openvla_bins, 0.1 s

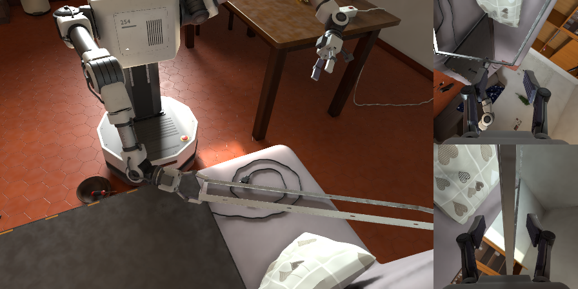R -47 143 963, 95 27 -13, 28 -96 5, 65. L 364 -249 1045, -35 89 -29, 35 -16 -92, 57. Camera 1465, 7 -68 -73

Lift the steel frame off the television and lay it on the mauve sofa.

118 125 129 128 128 128 173 128 128 128 128 128 128 152
